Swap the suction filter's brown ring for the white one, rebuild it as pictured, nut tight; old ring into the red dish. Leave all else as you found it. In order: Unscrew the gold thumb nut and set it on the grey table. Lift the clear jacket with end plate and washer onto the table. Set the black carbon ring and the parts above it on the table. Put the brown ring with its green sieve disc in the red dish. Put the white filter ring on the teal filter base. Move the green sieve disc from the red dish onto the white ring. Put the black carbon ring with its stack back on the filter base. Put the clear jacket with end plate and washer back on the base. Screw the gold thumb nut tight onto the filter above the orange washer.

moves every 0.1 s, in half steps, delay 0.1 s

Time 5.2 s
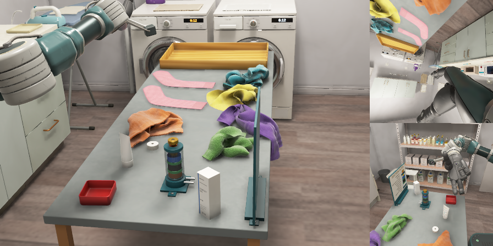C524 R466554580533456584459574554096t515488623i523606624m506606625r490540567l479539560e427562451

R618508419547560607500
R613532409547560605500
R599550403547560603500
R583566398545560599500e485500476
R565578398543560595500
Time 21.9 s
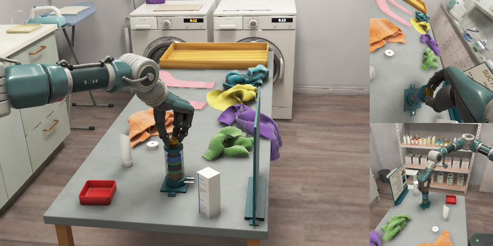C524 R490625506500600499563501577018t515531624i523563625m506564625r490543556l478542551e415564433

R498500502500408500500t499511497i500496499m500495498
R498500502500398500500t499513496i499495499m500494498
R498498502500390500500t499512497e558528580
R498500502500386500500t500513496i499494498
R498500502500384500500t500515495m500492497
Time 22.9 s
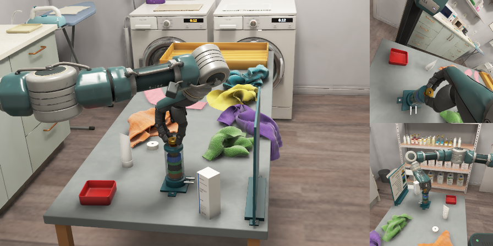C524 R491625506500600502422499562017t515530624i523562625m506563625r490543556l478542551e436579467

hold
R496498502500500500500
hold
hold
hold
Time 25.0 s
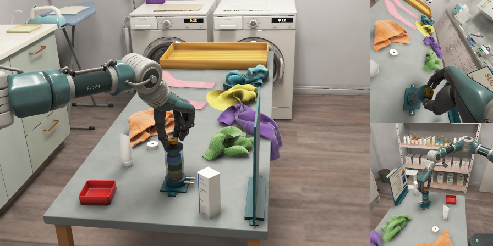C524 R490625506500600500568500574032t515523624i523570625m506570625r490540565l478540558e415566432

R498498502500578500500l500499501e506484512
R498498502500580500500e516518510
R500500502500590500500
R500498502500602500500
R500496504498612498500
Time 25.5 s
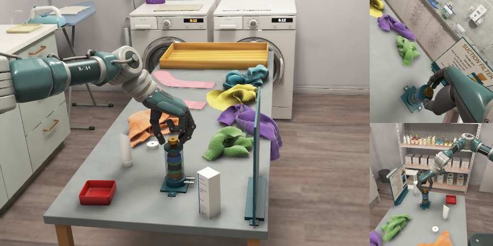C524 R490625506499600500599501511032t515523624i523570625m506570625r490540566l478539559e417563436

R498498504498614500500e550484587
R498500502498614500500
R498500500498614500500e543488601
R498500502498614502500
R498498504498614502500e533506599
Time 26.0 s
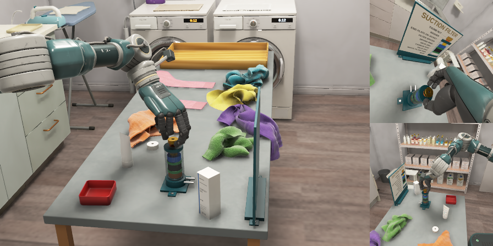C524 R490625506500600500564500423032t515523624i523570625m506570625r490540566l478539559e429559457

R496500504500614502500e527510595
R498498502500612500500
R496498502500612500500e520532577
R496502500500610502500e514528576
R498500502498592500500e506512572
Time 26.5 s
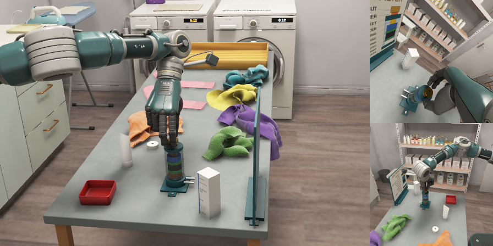C524 R490625506500600500469500405032t515523624i523570625m506570625r490540566l478539559e436563479

R498498502498566500500e500504558
R498496502500536498500
R498496502
hold
hold
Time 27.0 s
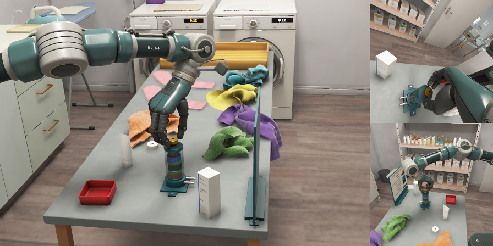C524 R490625506500600500426500432032t515523624i523570625m506570625r490540566l478539559e436564490

R498500502500496500500t500504500i500497500m500495500
R498498500500490500500t500510500i500491500m500490500
R498498500500474500500t500511500i500489500m500493500
R496498502500456500500t500504500i500496500m500494499e492472492
R496500502500426500500i500500499m500497499
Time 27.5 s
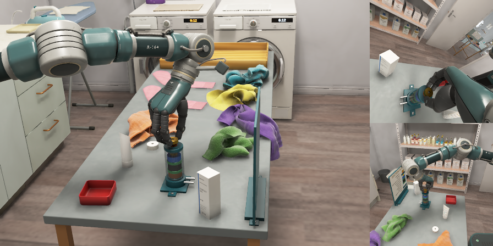C524 R491625506500600500432500426020t515529625i524564625m506563626r490540566l478539559e436562489

R496500502500402500500t501509497i499497499m500495498r500500498l501500499
R498500500500388500500t501516495i499494498m500493497r500500497l501500497e482462433
R498498500500386500500t500517495i499493498m500492497r500500497e482480415
R500498500500386500500t500517495i499491498m500491497r500500497l501500497
R500498502500386500500i499492498r500500497
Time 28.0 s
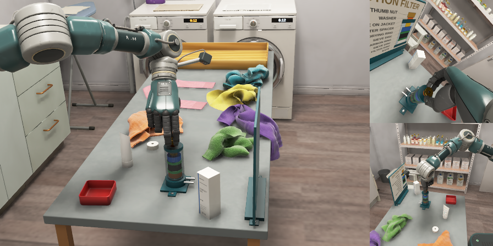C524 R490625506499600500510500400018t516530624i524563625m506562625r490540563l479539557e431552476

R498498502500386498500r500500497l500501498e465480411
R498498502502386498500r500500497l500500498
R498498502500386500500e459504403
R498498502500386500500m500491496r500501497l500501498
R498498502500392500500e460524417
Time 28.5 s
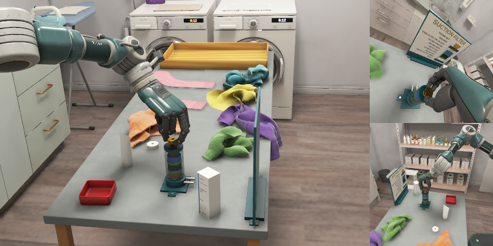C524 R490625506500600500590500456017t515530624i524563625m506562626r490540559l479540553e422549452

R498498502502400500500
R498498504502410500500r499501499l500501499
R498500502502418500500
R498498502500422500500
R496498502500422500500r500502499
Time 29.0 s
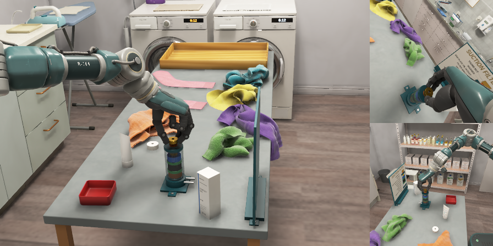C524 R491624506500600500592500540017t514530624i524563625m506562626r490542557l478542551e414557435

R496500502500422500500
R496500502500422500500
R496500502500416502500
R496500502500408502500
R496500502500400500500e546540553
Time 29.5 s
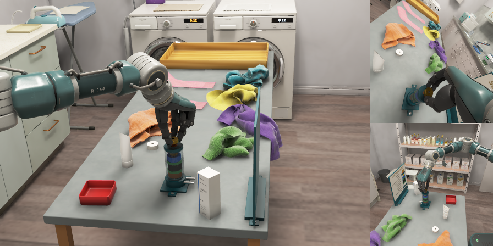C524 R491624506500600500545500589017t514530624i524563625m506562626r490543556l478542551e417570433

R496500502500392500500t503516495
R496498502500386500500
R496500500500384500500t504515496i498493498m500491497e563510622
R494500500498394500500t503517494m499491496
R494498500498418500500
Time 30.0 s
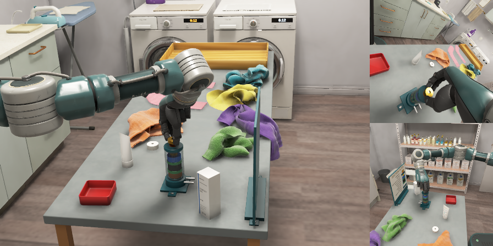C524 R491624506500600501453499588017t514530624i524563625m506562626r490543556l478542551e431578454

R494498500498446500500
R496498500498474500500
hold
hold
R496498502500500500500
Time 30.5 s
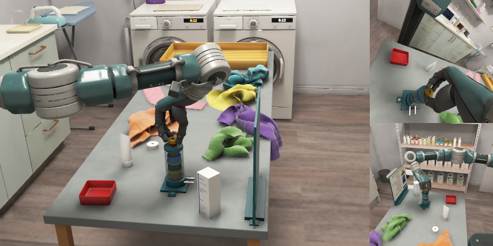C524 R491624506499600501421499561017t515530624i523562625m505561625r490543556l478542551e436578469

hold
hold
hold
Rt502517495m500493498
R496498500496504498500t501508498i500497499m500497499
R496498498494510498500t500499500i500501500m500500499
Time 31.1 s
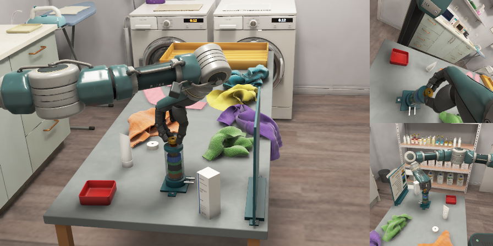C524 R491624507499600502421498561017t515529624i523562625m505561625r490543556l478542551e436578469

R496498498494514498500m500501500
R498498498496520500500t500499500i500502500m500502500
R498498500498536500500t501499500i500502500m500502500
R498500500500554498500t501497500i500504500m500503500
R498500498500580498500t500496500i500505500m500506500r500500503l500500502e467496407
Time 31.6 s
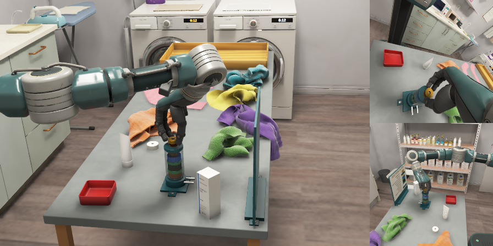C524 R491624506499600500435500576023t515527624i524565625m505564625r490543556l478542551e435578464

R498500500500600498500t500497500m501505500r500497506l500499503
R498498502500610498500r500499504l501497504
R498496504500612498500i500501500r500498505l501498505e439476408
R498498504500606498500m500501500r500499505l500500503
R498498504502600498500m500501500r500499503l500500503e455452453
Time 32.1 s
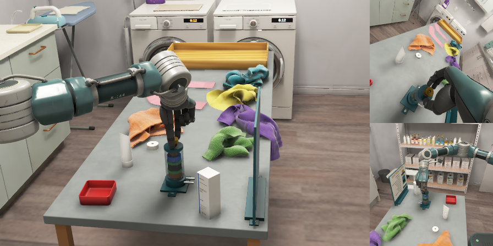C524 R491624506500600499518501598031t515523624i524570625m506570625r490541563l479539557e423575439

R498498504502590498500r500500502
R498496502500582498500e476434493
R498498502500578500500l501500501
R498498502500576500500
R496500504500576500500e504474516
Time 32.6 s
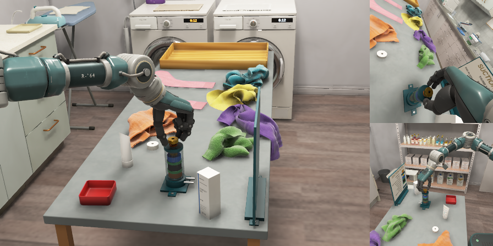C524 R491624506500600500581501559032t515523624i524570625m506570625r490540566l479539559e414560433

R498498504500576498500e514508512
R500500502500584500500
R500498502500596500500
R500498504500606498500
R498498504498610498500
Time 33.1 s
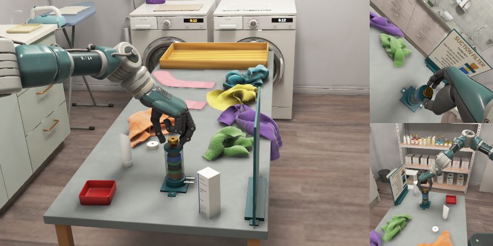C524 R490624506499600500599501488032t515523624i524570625m506570625r490540566l479539559e418557440

R498498502498612500500e547492591
R498498502500614502500
R498500502500614502500e539500599
R496502502498614502500
R498498502498614500500e531520593
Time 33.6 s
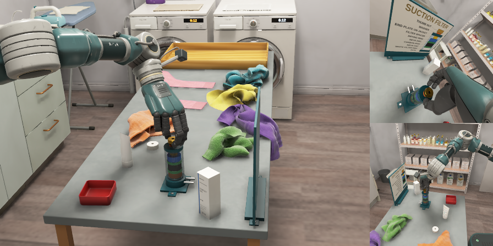C524 R491625506500600500544500410032t515523624i524570625m506570625r490540566l479539559e429555462

R496500502500612500500
R498498502500612500500
R496502502500612502500e520544573
R496502502500598502500e512524572
R498498502498574500500e500506562
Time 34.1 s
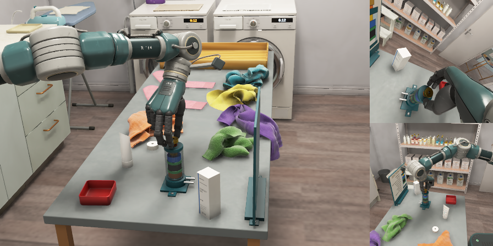C524 R490625506499600500448500415032t515523624i524570625m506570625r490540566l479539559e436563482

R498494502498546498500e501502544
R498496502500520498500
hold
R498500500
hold
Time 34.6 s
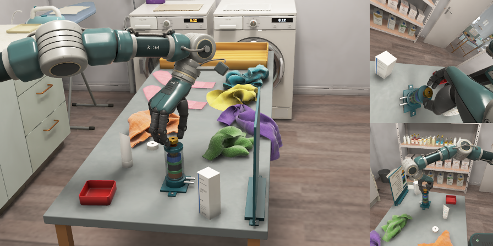C524 R491624506500600500426500433032t515523624i524570625m506570625r490540566l479539559e436563490

R498498502500498500500t500505500i500495500m500494500
R498498502500494500500t500511500i500489500m500489500
R498498502500482500500t500503500i500499500m500498500
R496498502500466500500t501508498i499497499m500497498r500500498l500500498
R496498502500442500500t501514496i499494498m500495497r500500497
R498498500500412500500t501516495i499492498m500493497r500500497l501500497e483448469
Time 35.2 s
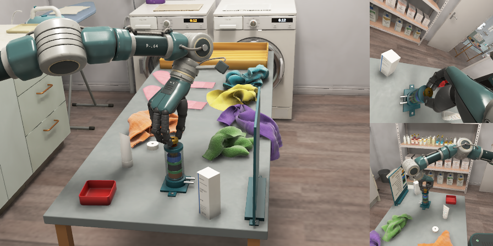C524 R491624506500600500435500424021t516529624i524565625m506564625r490540565l479539559e436561489

R496498500500392500500t500516495i499492498r500500497e481450447
R496498500500386500500m500493498r500500497l501500498e482468423
R498498500500386500500r500500497l500500498
R500496500500386498500r500500497l500500498
R500498500500386498500
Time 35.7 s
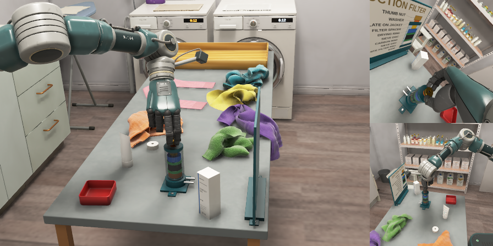C524 R490625506499600500520500402017t516531624i524564625m506563625r490540561l479539555e431551474

R500498500502386500500r500501497l500501498
R500498500502386500500e459502401
R500498502502386500500
R498498502500390500500r499501499l500501499e459522411
R500498502500396500500
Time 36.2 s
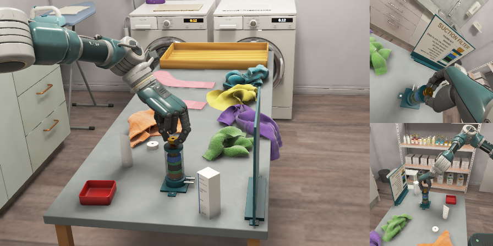C524 R490624506499600500594501466017t516531624i524564625m506563625r490541557l479540552e421549450

R500498502502404498500t500514496i499493498m500494498r500501499l500501499e470530437
R500498500502414500500t501515495m500493497r500502499
R498498500500420500500
R498498502500422500500
R498498502502422500500t500510497i499495498m500496498
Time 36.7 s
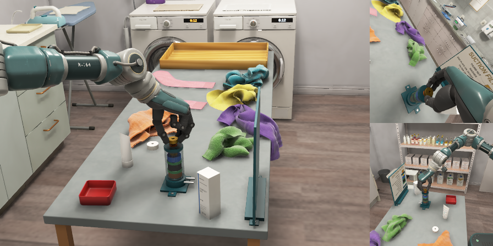C524 R490624506499600499589501546017t515531624i524563625m506563625r490543556l478542551e414557435

R498498502500422500500t501511497
R498500502500420498500t501513496i499494498m500494498
R498498500500412500500t501515496i499493498
R498498500500404500500t501514496
R498500502500396500500t501511497i499494499m500494498e552536566
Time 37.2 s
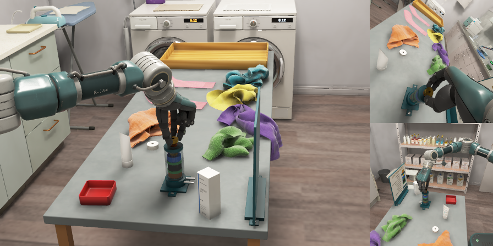C524 R491624506500600500538501593017t515531624i524564625m506563625r490543556l478542551e418572434

R498498502500388500500t501513496i498493498
R496498502500384500500t501510497i499494498m500495498
R496500502500386500500t501511497i499493498m500494498e556510626
R496498502500406500500t501513496i499493498m500493497
R496498502498430500500t501516495i498493498
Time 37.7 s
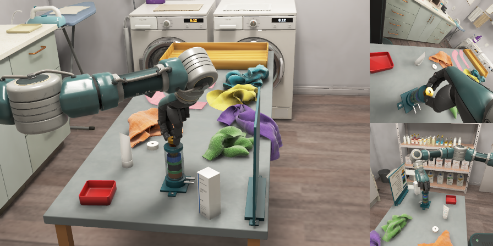C524 R491624506500600501445499583018t515531624i524563625m506563625r490543556l478542551e433578457

R496498500498460500500
hold
hold
R496498500496504500500t500511497i500495499m500496499
R496498500498508500500t500505499i500498499m500498499
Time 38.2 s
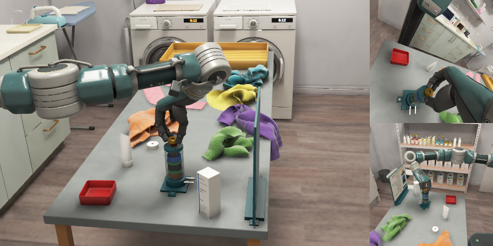C524 R491624506500600501421499561017t515531624i523563625m506563625r490543556l478542551e436578469

R496498500498514500500t501500500i500501500m500500499
R496498500498520498500t501499500m500501500
R496498500500536498500t501499500i499502500m500501500e489498456
R498498500500554500500t501498500i500502500m500502500
R498500500500578500500t500496500i500505500m500505500
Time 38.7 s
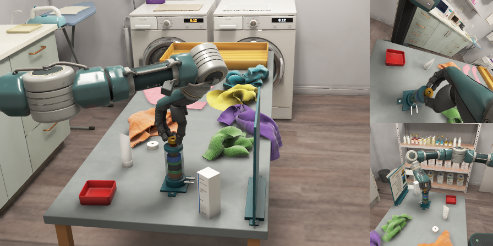C524 R491624506500600500431500573022t515528624i523565625m506564625r490543556l478542551e435578463

R498500502500600498500t500496500m500505500r500500503l501498503e453492393
R496500500500610498500r500499504l501498505
R496498502500612498500r500498507l501498505
R498498504500606498500t500499500r500499504l500500502e446468430
R500498504502598498500r500500503l500500502e455446455
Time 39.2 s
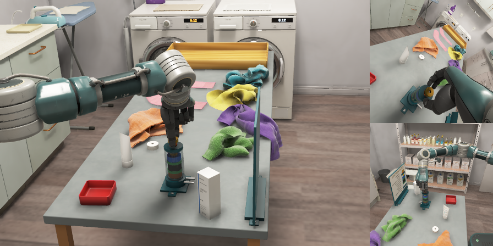C524 R491624506500600499509501600031t515524624i523570625m506570625r490542561l479539556e422575439

R500498504502590498500r500500502l500500502
R498498502500582500500
R498498502500578500500r500500502l500500502e484436508
R498498502500576500500r500499501
R496498504500576500500r500499501e501468518
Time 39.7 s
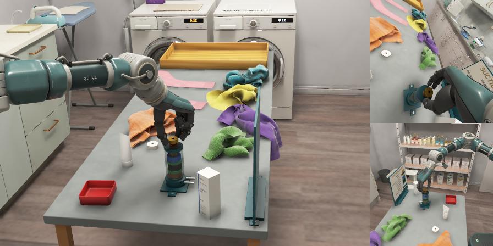C524 R491624506499600500577501564032t515524624i523570625m506570625r490541565l478539558e414560434

R498498502500576500500r500499501e514506512
R500500502500584498500e523514521
R500500502500596498500
R498498504500606500500e540480569
R498498504498610500500
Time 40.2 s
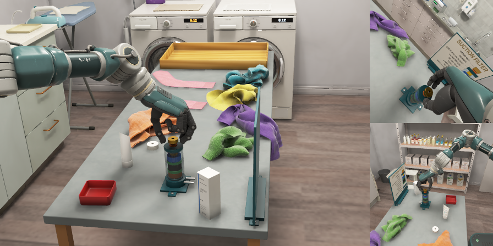C524 R490624506500600500600500497032t515524624i523570625m506570625r490540566l478539559e418557440

R498498502498612500500e547486597
R498500502498614500500
R498500502500614502500e541506599
R496500504500614502500e535510599
R496498502498614502500
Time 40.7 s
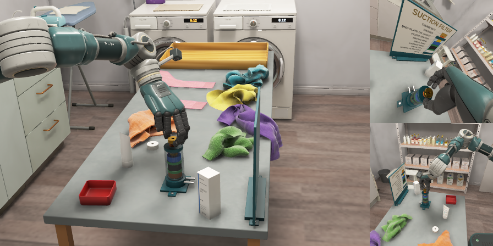C524 R491624506500600500553500415032t515524624i523570625m506570625r490540566l478539559e429554463

R498498502498612500500
R498500502500612500500e526546573
R496502502500612500500e520546569
R496500502500598502500e512530568
R498500502500574500500e506514560
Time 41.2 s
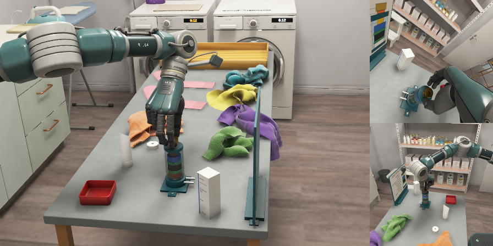C524 R491624506500600500456500410032t515524624i523570625m506570625r490540566l478539559e436562482

R500496502500546498500e501502544
R498496502
R496498500500504500500
hold
hold
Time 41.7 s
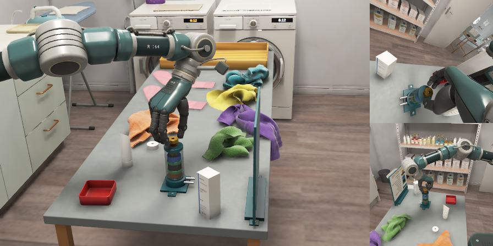C524 R491624506500600500426500433032t515524624i523570625m506570625r490540566l478539559e436563490

R498498502500496500500t500506500i500495500m500495500
R498498502500490500500t500511500i500490500m500490500
R498498502500474500500t500503499i500499500m500499500
R496498502500456500500t500507498i500498499m500499499r500500498l501500499
R498498502500428500500t501513496i499496498m500497498r500500497l501500497
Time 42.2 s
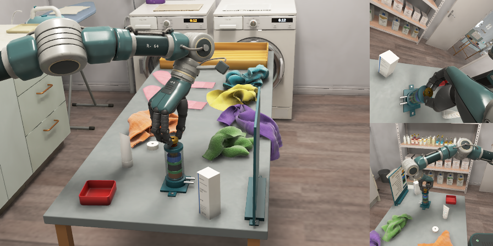C524 R491624506500600500432500427021t515529625i524565626m506564625r490540566l478539559e436562490

R496498500500406500500t501516495i499493498m500494498r500500497
R496498500500394500500r500500497l501500497e482460437
R496498498500392500500i499493498m500494498r500500497e482476419
R498498500500390498500r500500497l500500498
R500498500500390498500t499514496r500500497l500500498
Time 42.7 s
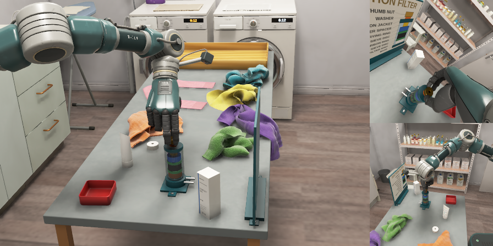C524 R491624507499600500505500400018t517531624i523564625m506564624r490540562l479539555e432552477

R500498500500390500500i499494499l500500498e466480415
R500498500500390500500r500501497l500501498
R498498500502390500500e461500405
R500498500502392500500
R500498500502392500500r499501499l500501499e459522409
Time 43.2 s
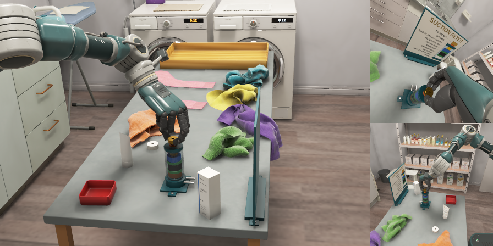C524 R490624506499600500586501449018t516531624i523564625m506564624r490541557l479540552e423548454

R500498500500392498500
R500498500502402498500
R500498500502414500500r500502499l500501499e479536451
R500498500502422500500
R500500502502424500500
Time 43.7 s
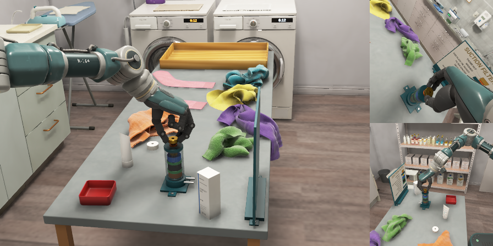C524 R490624506499600499594501534018t516531624i523564625m506564624r490542556l478541551e415555436

R500500500502424498500
R500498500500422498500
R500500500500418500500
R500500502500414500500
R498500502500404500500
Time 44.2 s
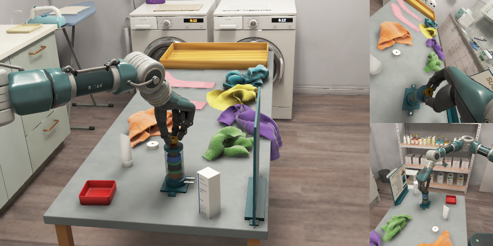C524 R491624506500600500551500586018t516531624i523564625m506564624r490543556l478542551e417569433

R498500502500396500500e554534568
R498500502500390502500
R498498502498390500500
R498498502498398500500
R496498502498412502500
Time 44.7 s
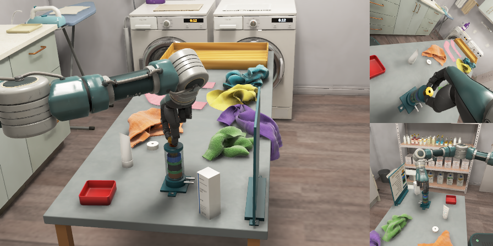C524 R491624506500600500464500593018t516531624i523564625m506564624r490543556l478542551e429577450

R496494502498432502500e529494595
R496490502498452502500
R494488502498474500500
R494490502498490500500
hold
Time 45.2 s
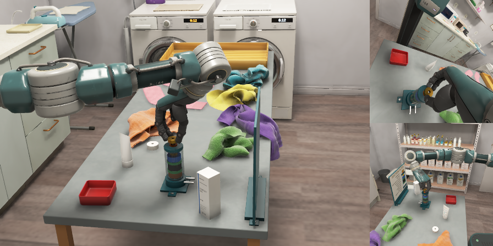C524 R491624506499600501421499562018t516531624i523564625m506564625r490543556l478542551e436577469

Rt501516495i499492497m500492497
Rt500510498i500496499m500495499
R498506502498502500500t500501500i500501501m500499500
R498512502498506500500t500496501i500504501m500501500
R498514502500512500500t500495501i500505501m500502500
